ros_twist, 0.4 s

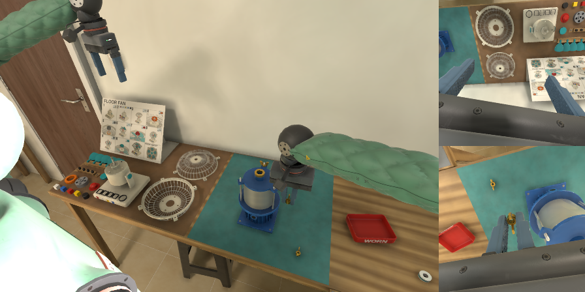R 593 -225 1006, 0 0 -100, -21 98 0, 14. L 515 349 1334, 0 0 -100, 8 100 0, 110. Base. Camera 107 -364 1571, 64 49 -59, 56 -82 -8

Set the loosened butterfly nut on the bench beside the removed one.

right_twist: {linear: {x: -0.014, y: -0.146, z: -0.177}, angular: {x: 0.00, y: 0.00, z: 0.00}}
right_gripper: {position: 0.006}
left_twist: {linear: {x: 0.001, y: -0.001, z: 0.000}, angular: {x: 0.00, y: 0.00, z: 0.00}}
left_gripper: {position: 0.110}
cmd_vel: {linear: {x: 0.000, y: 0.000}, angular: {z: 0.000}}
